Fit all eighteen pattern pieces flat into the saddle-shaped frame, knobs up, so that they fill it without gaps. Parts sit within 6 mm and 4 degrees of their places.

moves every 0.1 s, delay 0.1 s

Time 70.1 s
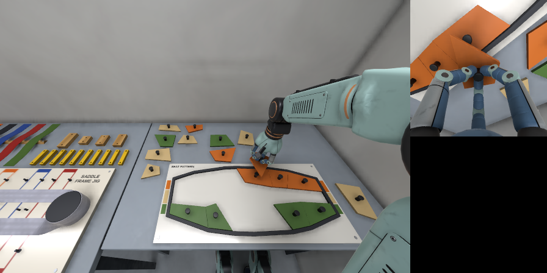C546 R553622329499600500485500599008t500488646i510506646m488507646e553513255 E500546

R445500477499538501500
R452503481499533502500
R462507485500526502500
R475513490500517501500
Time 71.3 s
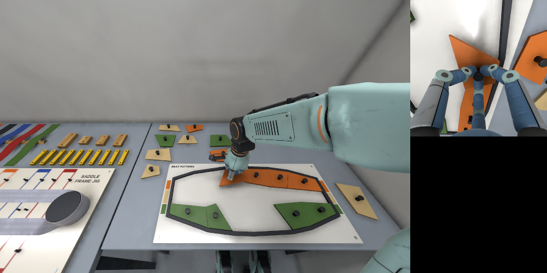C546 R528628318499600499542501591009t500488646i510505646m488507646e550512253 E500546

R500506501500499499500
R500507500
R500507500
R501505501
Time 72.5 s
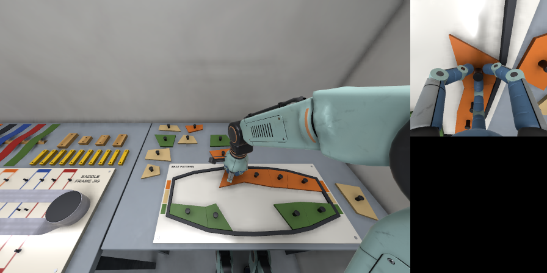C546 R529633319500600499540501591028t500478646i518510646m481511646e549513257 E500546

hold
hold
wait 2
R500491500
R500482501
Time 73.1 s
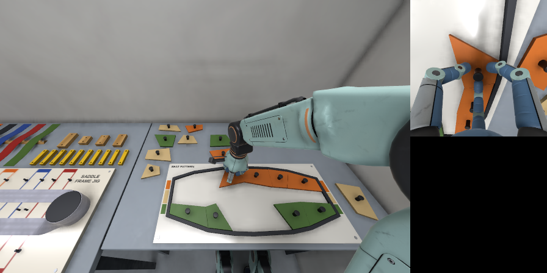C546 R529633319500600499540501591031t500476646i521512646m480512646e549513257 E500546

R503480504
R508482509
R516483517
R523485526
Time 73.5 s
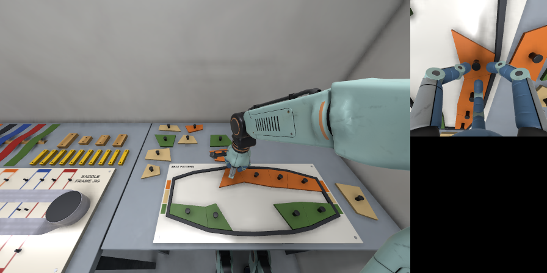C546 R530625321500600499540501591031t500476646i521512646m479512646e550512253 E500546

R532492537500499500500
R539498545
R542500549
R541500547501499499500
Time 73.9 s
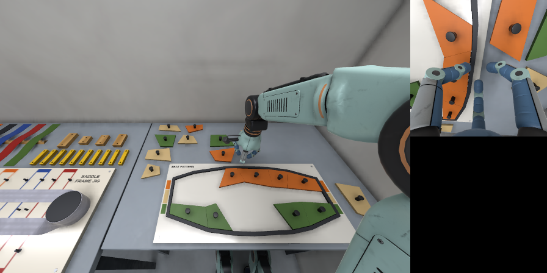C546 R543621336499600499540501592031t500476646i521512646m479512646e551515261 E500546

R535500539
R528501531
R518501522
R510500513
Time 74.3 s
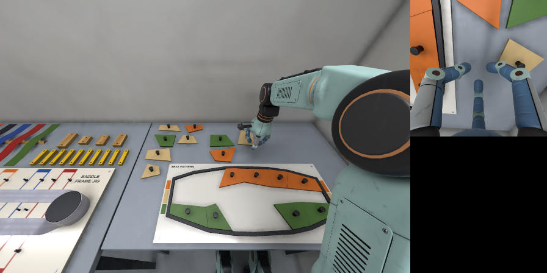C546 R558621354499600499539501592031t500476646i521512646m479512646e555523275 E500546

R505500505
hold
R500500500
hold
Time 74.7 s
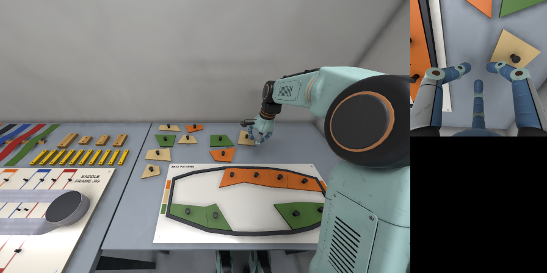C546 R561621357500600500539500592031t500476646i521512646m479512646e556525277 E500546

hold
B500502500
B500507500
B500513500
B500519500
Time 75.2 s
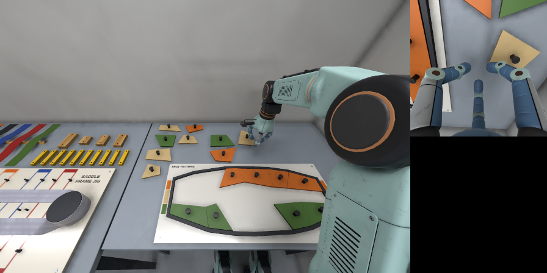C546 R561621357500600500539500592031t500476646i521512646m479512646e555525277 E500546

B501523500
B501527500
B501531500
B501533500
